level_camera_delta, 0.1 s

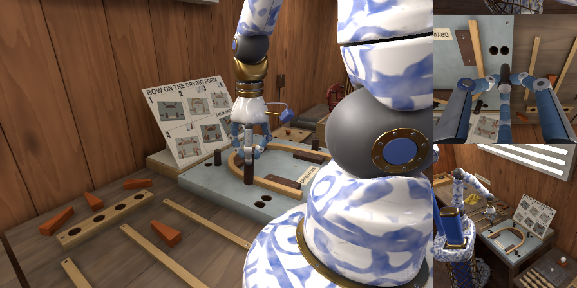R 66 245 523, -1 100 1, -94 -1 -34, 18, tips 0 -17 145, 15 9 145, -14 8 145. Base. Camera 414, -2 37 93, 100 6 0

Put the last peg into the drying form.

R539510508500500499506t500529481i465479470m535480470 B500500500
